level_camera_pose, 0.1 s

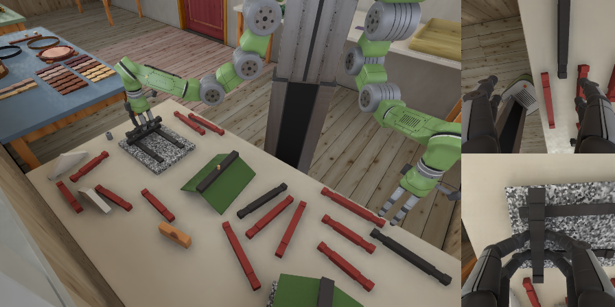R -365 679 864, -1 100 0, 75 1 -66, 16, tips 18 -17 146, 18 16 146, -18 15 146, -18 -17 146. L 511 646 447, 0 100 0, -78 0 -62, 126, tips 18 74 147, 18 -74 147, -18 -74 147, -18 74 147. Base. Camera 756, 0 70 72, 100 0 0
R409670466499600500575501434016t500500500i500500500m500500500r500500500 L628662362500600500422500438126t500500500i500500500m500500500r500500500 B500500500

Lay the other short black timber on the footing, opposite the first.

R422671454500600500575500434002t500511496i500483493m500481492r500518493 L629662362499600500423500437126
